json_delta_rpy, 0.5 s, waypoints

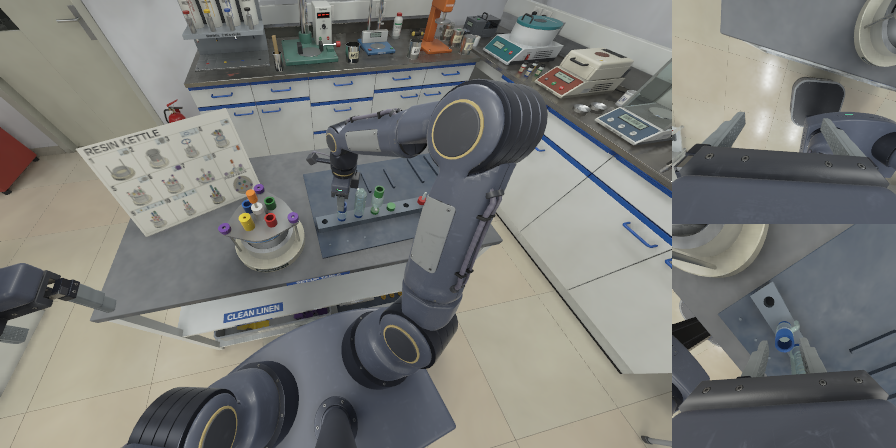R 458 -217 125, 0 0 -100, 84 -54 0, 44. L 271 340 286, 0 0 -100, 0 -100 0, 110. Base. Head -22 55. Camera 38 -27 658, 53 -22 -82, -37 -93 0

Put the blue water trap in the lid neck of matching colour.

{"right": {"position": {"x": 0.5, "y": -0.3, "z": -27.3}, "rotation": {"roll": 0.0, "pitch": -0.1, "yaw": 0.2}}, "left": {"position": {"x": 0.1, "y": -0.2, "z": 0.1}}, "base": {"forward": 0.1, "left": 0.2, "turn_left": 0.0}}
